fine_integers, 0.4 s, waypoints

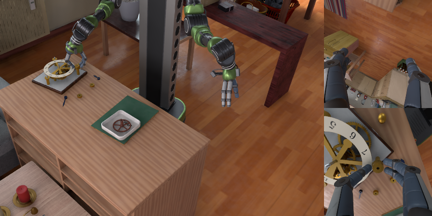R 481 -203 882, -2 1 -100, -73 68 2, 26, tips 0 -23 145, 12 20 146, -12 21 146. L 531 685 1057, 33 34 -88, -94 6 -33, 126, tips 0 75 145, 12 -74 147, -12 -74 147. Base. Camera 1761 930 2073, -67 -32 -67, -46 89 4
48127,-20289,88203,12506,-28658,-205,2634,0,-2283,14466,1151,2007,14598,-1152,2114,14612,53134,68528,105683,-18665,18701,101,12610,0,7519,14543,1152,-7409,14653,-1151,-7409,14653,0,0,0

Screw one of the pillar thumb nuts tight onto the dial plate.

48228,-20328,88273,20598,-23702,-61,1830,0,-1770,14450,1151,1529,14586,-1152,1611,14600,53154,68469,105723,-18655,18694,102,12610,0,7519,14543,1152,-7410,14652,-1151,-7410,14652,11,57,1
